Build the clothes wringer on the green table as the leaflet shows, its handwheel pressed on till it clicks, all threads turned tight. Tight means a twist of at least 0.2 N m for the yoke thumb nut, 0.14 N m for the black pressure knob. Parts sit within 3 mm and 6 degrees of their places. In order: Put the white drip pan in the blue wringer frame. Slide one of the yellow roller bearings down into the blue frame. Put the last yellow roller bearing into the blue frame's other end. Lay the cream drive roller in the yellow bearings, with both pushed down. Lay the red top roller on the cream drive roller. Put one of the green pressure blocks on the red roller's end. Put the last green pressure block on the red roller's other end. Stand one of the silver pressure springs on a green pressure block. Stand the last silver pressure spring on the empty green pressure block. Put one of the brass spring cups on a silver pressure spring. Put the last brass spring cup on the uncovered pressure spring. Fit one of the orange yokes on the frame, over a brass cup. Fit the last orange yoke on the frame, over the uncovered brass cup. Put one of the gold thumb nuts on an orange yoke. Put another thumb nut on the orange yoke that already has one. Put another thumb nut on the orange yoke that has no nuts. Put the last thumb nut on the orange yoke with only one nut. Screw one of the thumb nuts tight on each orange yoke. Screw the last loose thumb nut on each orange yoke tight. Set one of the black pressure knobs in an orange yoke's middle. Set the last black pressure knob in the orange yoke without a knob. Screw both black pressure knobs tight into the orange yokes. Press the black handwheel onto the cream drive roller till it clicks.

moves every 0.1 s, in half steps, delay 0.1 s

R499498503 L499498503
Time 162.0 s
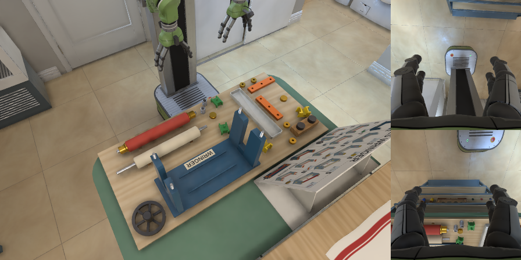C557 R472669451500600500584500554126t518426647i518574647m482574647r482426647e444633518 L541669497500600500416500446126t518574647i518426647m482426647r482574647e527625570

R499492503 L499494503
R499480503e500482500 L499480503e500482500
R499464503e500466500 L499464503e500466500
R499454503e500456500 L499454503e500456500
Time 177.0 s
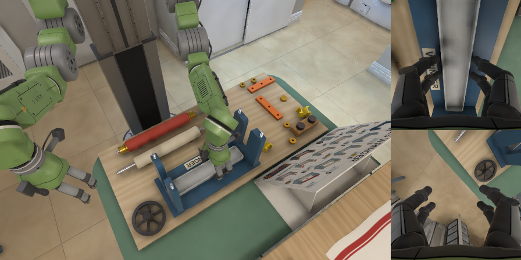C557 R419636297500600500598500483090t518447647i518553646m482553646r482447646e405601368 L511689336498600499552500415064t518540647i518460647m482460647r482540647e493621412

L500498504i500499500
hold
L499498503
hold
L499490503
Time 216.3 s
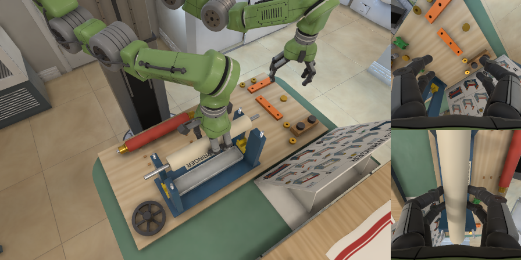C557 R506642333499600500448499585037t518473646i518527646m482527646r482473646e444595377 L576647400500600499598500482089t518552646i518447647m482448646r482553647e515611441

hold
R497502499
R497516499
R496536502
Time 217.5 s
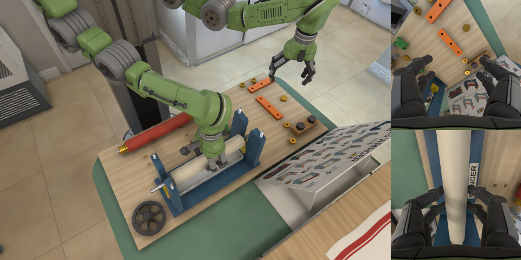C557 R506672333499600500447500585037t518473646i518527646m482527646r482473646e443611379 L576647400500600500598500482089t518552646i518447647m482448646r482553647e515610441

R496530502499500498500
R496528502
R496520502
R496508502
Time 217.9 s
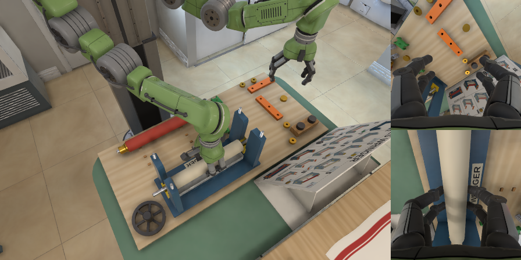C557 R506679333500600499447501585037t518473646i518526646m482526646r482473646e442613379 L576647400500600499598500482089t518552646i518447647m482448646r482553647e515610441

hold
hold
R496500502t500512497i500483495m500482494r500519494
R496500502500498500500t500503499i500496499m500496499r500505499
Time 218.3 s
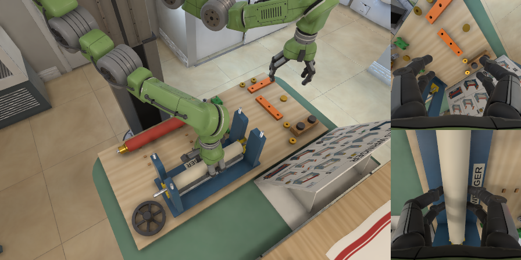C557 R506680333500600499447501585037t518473646i518526646m482526646r482473646e442614379 L576647400500600499598500482089t518552646i518447647m482448646r482553647e515610441

Rt500499500i500501500m500501500r500499500
Rt500499500i500501500m500501500r500499500
Rt500498500i500502500m500502500r500499500
Rt500498500i500502500m500502500r500498500
Rt500493500i500507500m500507500r500494500
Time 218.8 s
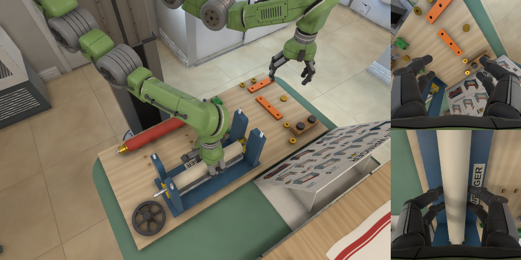C557 R505680333500600499447501585043t518470646i518529646m482529646r482470646e442614379 L576647400500600499598500482089t518552646i518447647m482448646r482553647e515611441

Rr500493500
R496498502
R494500501m500503501r500498500
hold
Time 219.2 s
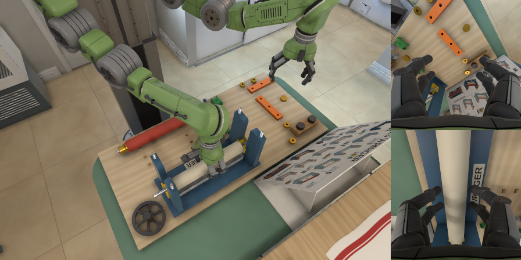C557 R505681333500600499447501585055t518464646i518535646m482535646r482464646e442614379 L576647400500600499598500482089t518552646i518447647m482448646r482553647e515611441

hold
hold
R498488501
R497474503
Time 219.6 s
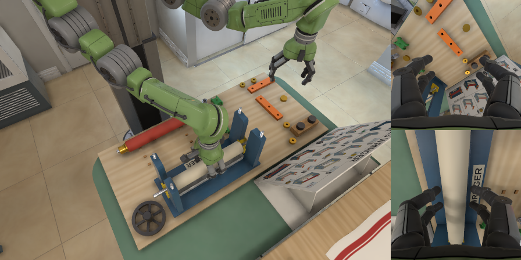C557 R505680333500600499447501585055t518464646i518535646m482536647r482464646e442614379 L576647400500600500598500482089t518552646i518447647m482448646r482553647e515611441

R487454510
R475440522t500499500i500502500m500501500r500499500
R453446542
R430464561499500498500
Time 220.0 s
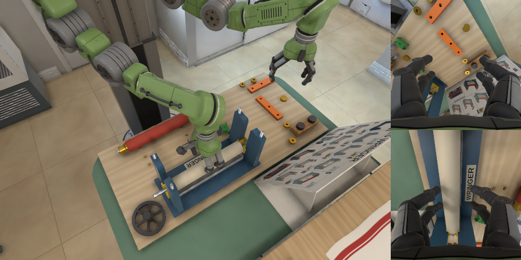C557 R500670337500600499447501585057t518463646i518536646m482536647r482464646e437614383 L576647400500600500598500482089t518552646i518447647m482448646r482553647e515610441

R417486571
R416500573502502499500
R418510572
R417516571
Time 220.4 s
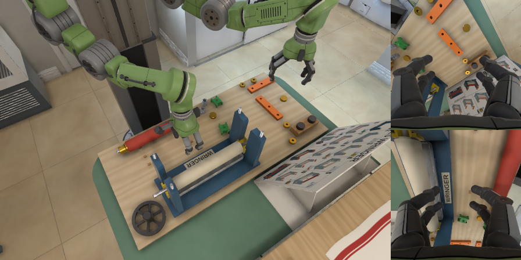C557 R484668352502600498447503585058t518463646i518537646m482537647r482464646e419621396 L576647400500600499598500482089t518552646i518447647m482448646r482553647e515610441

R417522571502500504500e422514556
R420524572e422510556
R420526572503500503500e423510553
R424526566503500503500e427510547
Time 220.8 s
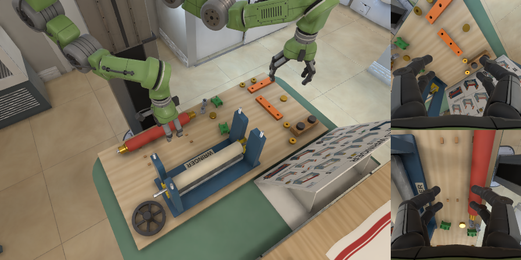C557 R467673367501600499447502585058t518463646i518537646m482537647r482464646e402624408 L576647400500600500598500482089t518552646i518447647m482448646r482553647e515610440

R441520549e443506535
R460514533e462502523
R479506518e482500510
Re496500502
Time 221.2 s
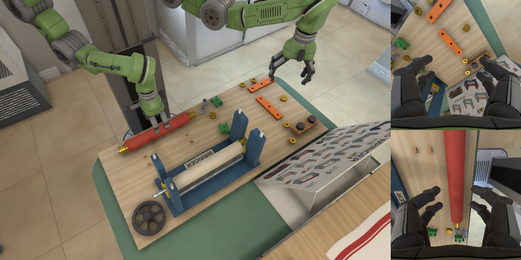C557 R458676375500600499447501585058t518463646i518537646m482537647r482464646e392625414 L576647400500600499598500482089t518552646i518447647m482448646r482553647e515610440

hold
hold
R498512501
R499526498500502500500
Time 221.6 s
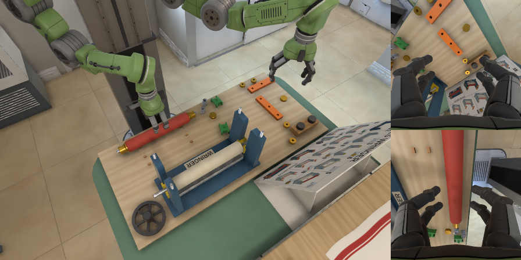C557 R458677375500600500447500585058t518463646i518537646m482537647r482464646e392625414 L576647400500600500598500482089t518552646i518447647m482448646r482553647e515610440

R498538496
R500544496
R499546498
R498542501500500500500
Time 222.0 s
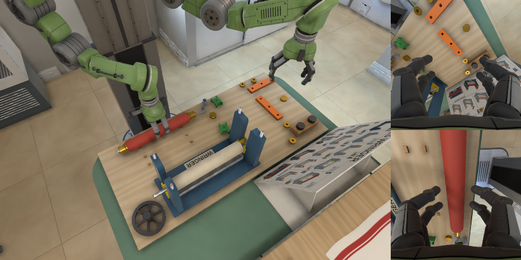C557 R459686374500600500448500585058t518463646i518537646m482537647r482464646e393628414 L576647400500600499598500482089t518552646i518447647m482448646r482553647e515610440

R496530502
R496520502t500503500i500498500m500497500r500502500
Rt500508500i500492500m500492500r500508500
R498502501t500502500i500499500m500498500r500501500
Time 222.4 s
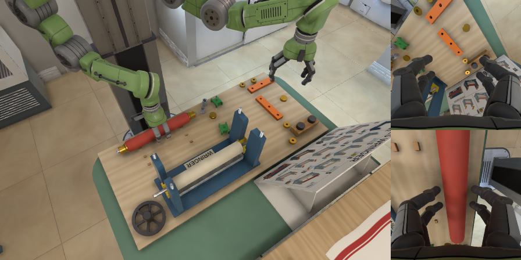C557 R458691374499600500448500586053t518466646i518535646m482535647r482465646e393630414 L576647400500600499598500482089t518552646i518447647m482448646r482553647e515610440

Rt500511498i500484497m500484496r500516497
Rt500502500i500499500m500498500r500501500
Rt500504501i500496501m500496501r500504501
Rt500506499i500491499m500490499r500510499
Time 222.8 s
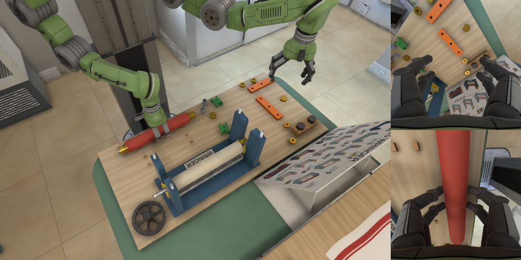C557 R459691374500600500448500586043t518471646i518529646m482529646r482471646e393630414 L576647400500600500598500482089t518552646i518447647m482448646r482553647e515610440

Rt500523492i500468488m500467487r500532488
Rt500535483i500453474m500452473r500548474
R498496501t500531486i500458479m500457477r500543478
R500484500t500526489i500463483m500462482r500538482
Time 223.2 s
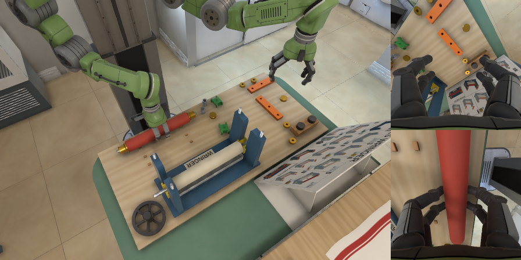C557 R458692374499600500448500586036t518474646i518526645m482526646r482474646e393630414 L576647400500600500598500482089t518552646i518447647m482448646r482553647e515610440

R502466499500500500500t500524491i500466485m500465484r500534485
R514438492501500502500t500522492i500468487m500466486r500532487
R529412481502500504500t500521492i500469487m500468486r500531487
R546400469503500503500t500520493i500470488m500469487r500530488
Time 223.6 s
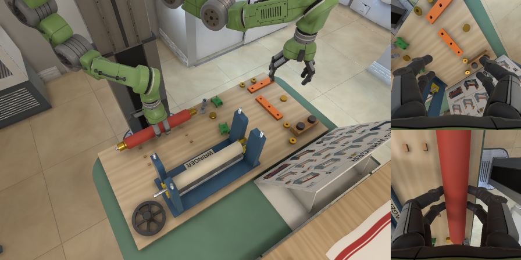C557 R461681372498600501448499585037t518474646i518527646m482527646r482474646e397627412 L576647400500600500598500482089t518552646i518447647m482448646r482553647e515610440

R556402463503500503500i500470489m500469488r500529488
R561404460502500504500i500471489
R562406462502500504500
R562406462
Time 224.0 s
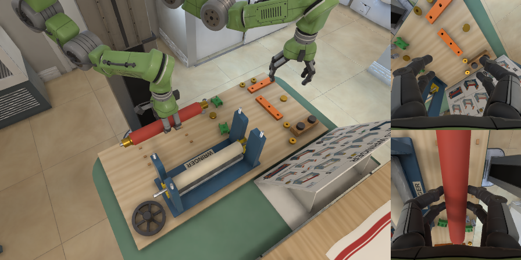C557 R474661364495600503448495585037t518474646i518527646m482527646r482474646e413616402 L576647400500600500598500482089t518552646i518447647m482448646r482553647e515610440

R561410460501500502500
R562412458500500500500
R565414454499500498500t500519493i500472489m500470488r500528489
R567420449498500494500
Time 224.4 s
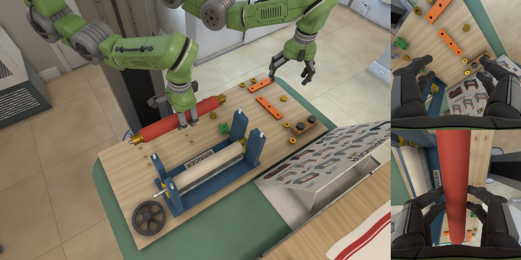C557 R488643355494600503448494585037t518474646i518527646m482527646r482474646e428602392 L576647400500600499598500482089t518552646i518447647m482448646r482553647e515610441

R569434442495500493500
R565464428495500493500
R557494421495500493500
R539516429495500493500
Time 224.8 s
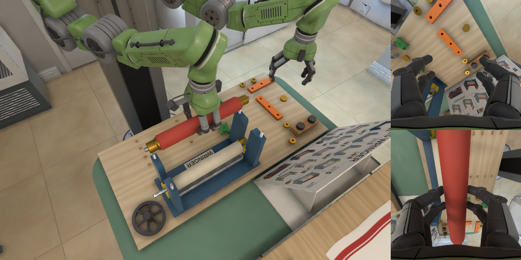C557 R502636340497600501448497585037t518474646i518527646m482527646r482474646e442595381 L576647400500600499598500482089t518552646i518447647m482448646r482553647e515610441

R524522448
R507514475
R498502494
Re496468502
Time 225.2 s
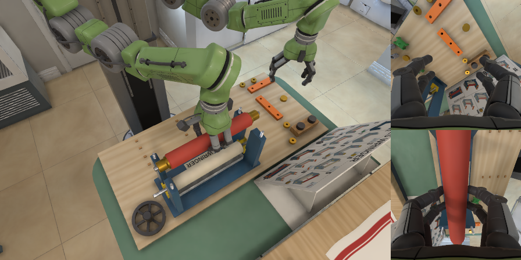C557 R506639333499600500448499585037t518474646i518527646m482527646r482474646e445596377 L576647400500600500598500482089t518552646i518447647m482448646r482553647e515610441

hold
hold
R498502501
R497506499
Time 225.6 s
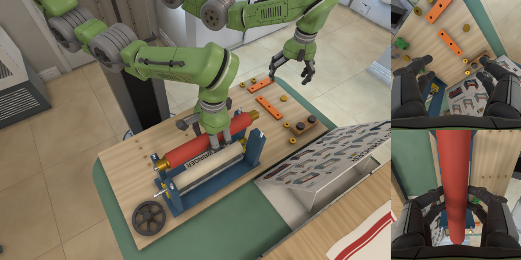C557 R506640333499600500448500585037t518474646i518527646m482527646r482474646e445597377 L576647400500600499598500482089t518552646i518447647m482448646r482553647e515610441

R496510500
R494512502
R493514503
R494514502501500497500
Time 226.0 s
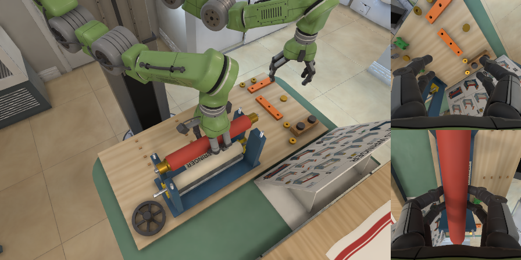C557 R506643333499600500448500585037t518474646i518527646m482527646r482474646e445599377 L576647400500600500598500482089t518552646i518447647m482448646r482553647e515610441

R494514502
R496514502
R496518502
R496524502
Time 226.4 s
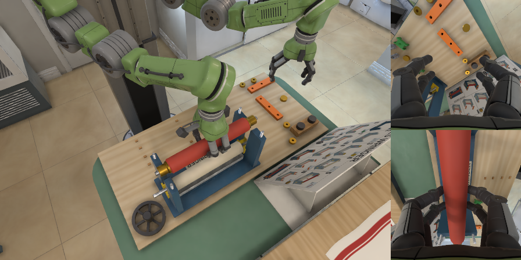C557 R506648333500600500448500585037t518474646i518527646m482527646r482474646e444602377 L576647400500600500598500482089t518552646i518447647m482448646r482553647e515610441

R496536502
R496546502
R494552502
R496554502
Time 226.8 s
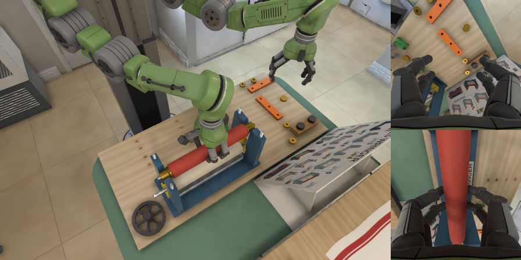C557 R506658333500600500448500585037t518473646i518527646m482527646r482474646e443608378 L576647400500600499598500482089t518552646i518447647m482448646r482553647e515610441

R496554502
R496548502
R496534502t500520493i500471489m500469487r500529488
R496518502
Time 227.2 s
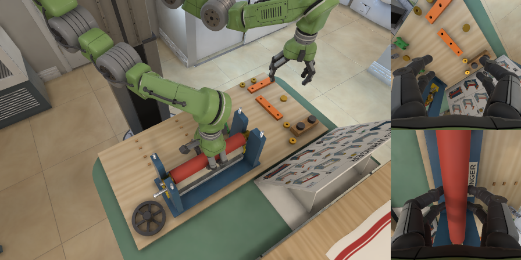C557 R506669333500600500448500585037t518474646i518527646m482527646r482474646e443612378 L576647400500600500598500482089t518552646i518447647m482448646r482553647e515610441

R496504502
hold
hold
hold
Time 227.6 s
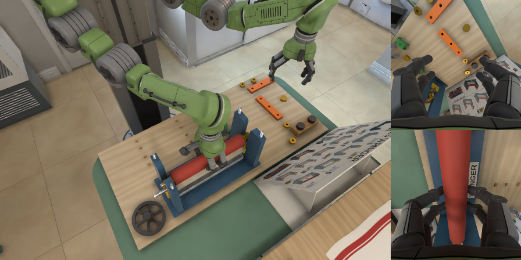C557 R506670333500600500448500585037t518474646i518527646m482527646r482474646e443613378 L576647400500600499598500482089t518552646i518447647m482448646r482553647e515610441

R496502502t500510497i500485496m500484495r500515496
R496502502500498500500t500499500i500499500m500499500r500501500
Ri500501500m500501500r500499500
Rt500499500i500501500m500501500r500499500
Rt500499500i500502500m500502500r500499500
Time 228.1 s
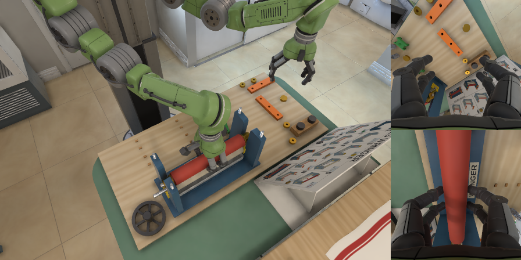C557 R506670333500600500447500585041t518471646i518529646m482529646r482471646e443613378 L576647400500600499598500482089t518552646i518447647m482448646r482553647e515610441

Rt500498500i500502500m500502500r500498500
Rt500493500i500507500m500507500r500493500
hold
hold
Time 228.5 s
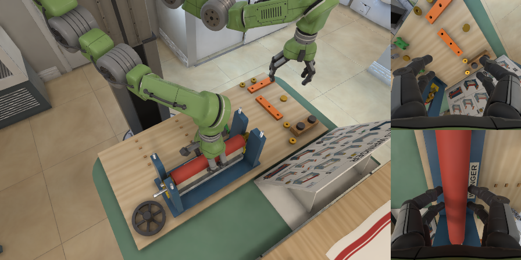C557 R506670333500600500447500585051t518466646i518533646m482533646r482467646e443613378 L576647400500600500598500482089t518552646i518447647m482448646r482553647e515610441

hold
R496484500t500499501i500501501 L483508496500496500500t500494500i500505500m500505500r500495500
R495468498t500502501i500498501m500497501r500502501e505494496 L467518488500492500500t500489500i500510500m500511500r500490500e478510501
R486440493503494501500t500508501i500492501m500492501r500508501e505494496 L440534478500488500500t500488500i500512500m500512500r500488500e461516506
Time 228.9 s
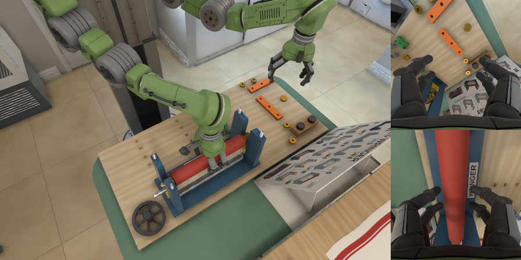C557 R506667333500600500447500585055t518464647i518536647m482535646r482465646e443612378 L573649399500600500599500485080t518547646i518451647m482451646r482549647e513612441

R472420486505488502500t500502500i500498500m500499500r500501500e504492489 L422544470499484498500i500512500m500512500r500488500e447522510
R455408476509480505500t500512497i500483496m500483496r500517496 L412550468499482498500t500496500i500512500m500512500r500488500
R439412465511472506500t500503500i500498500m500497500r500503500 L409552465500480500500t500497500i500511500m500510500r500489500
R428422459511466506500t500504500i500496500m500495500r500504500 L409554465501480502500t500493500i500505500m500505500r500495500
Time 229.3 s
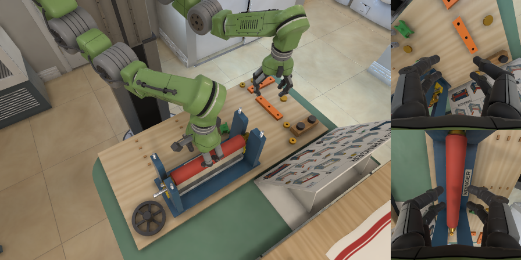C557 R497649328497600505436495577034t518474645i518524645m482524645r482476645e441606374 L556660392501600500600499497058t518539646i518465647m482466646r482535647e501619444

R421438458511464504500t500503500i500494500m500494500r500506500 L411554464500480500500t500496500i500504500m500503500r500496500
R416450458510462502500t500519494i500473490m500473490r500527490 L411556466498482501500t500495500m500502500
R413460459510460502500t500503499i500496499m500495499r500505499 L411554466498482501500t500499500
R412468462509460501500t500497502i500506502m500507502r500494502 L412554468501482502500t500492499i500512498m500511498r500488498
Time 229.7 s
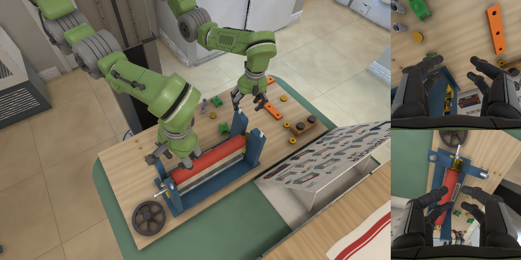C557 R480639319494599511418489556008t518485643i518510641m482509641r482491641e434593369 L537672385501600500599499511049t518534646i518468647m482469647r482532647e493628446

R411476464506462499500e458446490 L417550470501484502500t500498500i500501500m500501500r500499500
R411484466503460497500t500495502e458462494 L435538476498488501500t500495500i500507499m500507499r500493499
R412486468502460495500e459488496 L456524484t500501501i500495501m500495501r500505501e492510501
R411492471500462496500e459506496 L478512494498498501500
